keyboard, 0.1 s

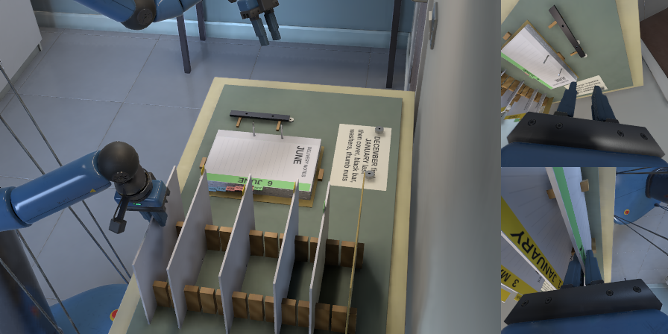R -255 1025 961, 15 96 25, -97 10 21, 10. L -3 970 1556, 29 88 -37, 78 0 62, 30. Base. Camera 1214, -4 68 73, 100 6 0

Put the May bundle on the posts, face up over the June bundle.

R> x10
